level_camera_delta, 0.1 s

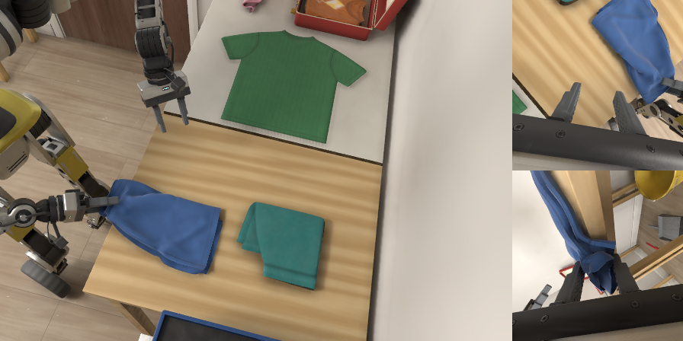R -304 1028 472, 90 33 30, -37 93 9, 40. L -141 858 623, 19 91 -38, -89 0 -45, 49. Base. Camera 1836, 7 86 50, 100 -8 0

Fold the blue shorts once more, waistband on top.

R501500500500500500497 B500500500
